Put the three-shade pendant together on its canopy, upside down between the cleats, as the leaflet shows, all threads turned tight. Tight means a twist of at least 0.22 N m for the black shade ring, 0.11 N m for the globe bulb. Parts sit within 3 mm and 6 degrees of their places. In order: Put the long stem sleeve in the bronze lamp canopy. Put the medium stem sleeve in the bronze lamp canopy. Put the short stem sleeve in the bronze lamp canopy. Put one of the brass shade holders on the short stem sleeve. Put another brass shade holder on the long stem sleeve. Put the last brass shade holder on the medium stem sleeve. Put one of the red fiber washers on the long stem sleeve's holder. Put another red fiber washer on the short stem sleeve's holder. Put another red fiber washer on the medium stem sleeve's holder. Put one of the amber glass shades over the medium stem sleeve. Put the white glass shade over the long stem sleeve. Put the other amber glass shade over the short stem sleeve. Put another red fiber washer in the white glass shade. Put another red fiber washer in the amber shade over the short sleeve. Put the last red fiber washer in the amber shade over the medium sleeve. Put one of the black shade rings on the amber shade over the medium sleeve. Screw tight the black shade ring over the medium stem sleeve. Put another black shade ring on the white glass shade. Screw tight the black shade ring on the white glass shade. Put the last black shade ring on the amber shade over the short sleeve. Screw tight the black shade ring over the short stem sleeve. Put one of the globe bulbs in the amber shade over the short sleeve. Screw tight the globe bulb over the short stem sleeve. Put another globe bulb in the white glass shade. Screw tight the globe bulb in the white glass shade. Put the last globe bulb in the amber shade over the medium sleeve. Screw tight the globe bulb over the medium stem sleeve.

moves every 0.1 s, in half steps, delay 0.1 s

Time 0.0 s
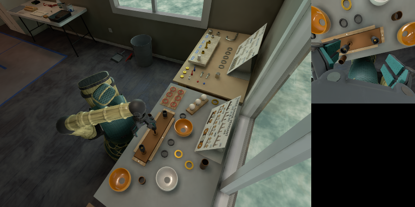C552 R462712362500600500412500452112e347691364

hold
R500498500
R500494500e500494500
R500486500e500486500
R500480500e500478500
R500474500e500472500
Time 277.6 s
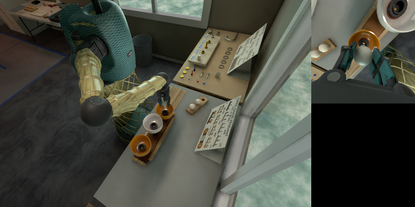C552 R492726421500600500401500515045e433616331

R500564500
R500534500
R498512502
hold
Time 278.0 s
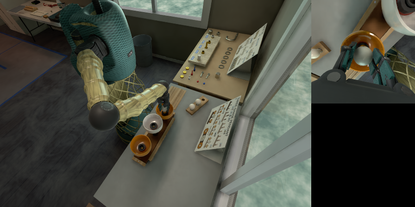C552 R492741420500600500401500516045e437623332

hold
hold
R500502504
R499504508
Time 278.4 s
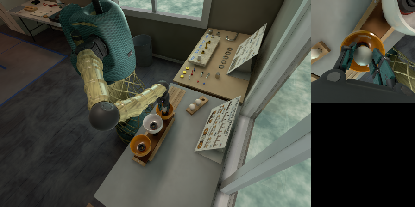C552 R492741421500600500401500516045e437623332

R501504510
R501504510
R501504512
R501506512
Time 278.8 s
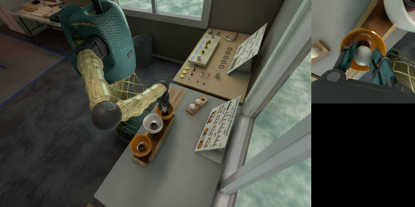C552 R492742422500600500401500516045e439624333

R501506510500506500500
R499508506500520500500
R500510504500528500500e489534493
R501508506500522498500
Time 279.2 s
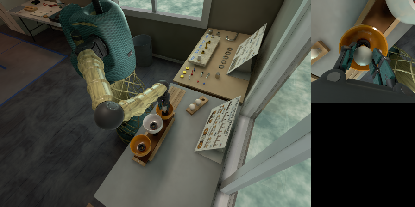C552 R492743424500600500402500522045e441626334

R502504504500514498500
R502500500500512500500e434614475
R498504502500512500500e424644480
R498508498500514498500e427640491
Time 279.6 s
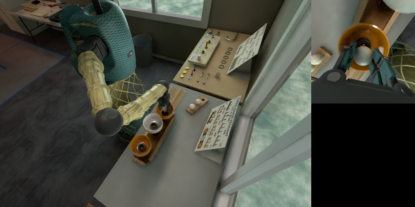C552 R493744425500600500406500534045e435638331

R499508494500514498500e434622499
R499508494500510500500e456576502
R500510498e482534502
R502512500
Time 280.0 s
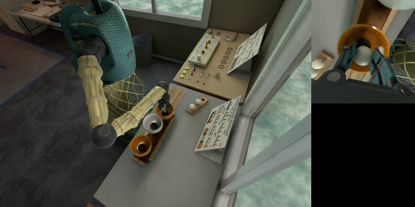C552 R492745424500600500410500543045e422662330

R500510502
R500506502
hold
hold
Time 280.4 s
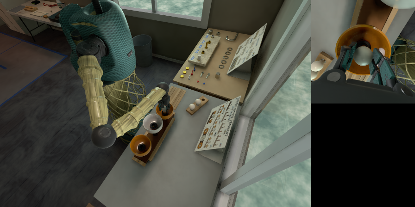C552 R492747424500600500410500543045e422663330

hold
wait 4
R500500502500500500513
hold
hold
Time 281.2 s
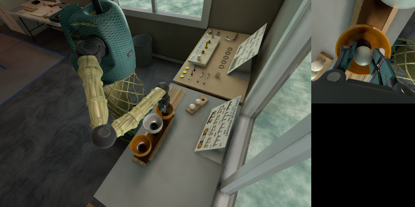C552 R492747424500600500410500543053e422663330

hold
R500498500498486500500
R502498500498448500500
R502498500500412500500e510476497
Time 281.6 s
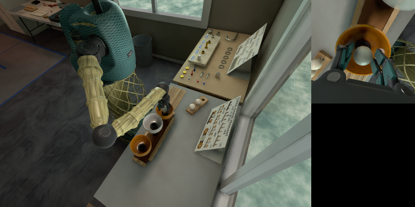C552 R492747424500600500406500535058e423663330

R502500500500396500500
R500500500500394500500e514472499
R500498500498394500500
R500498502498396500500e516470500
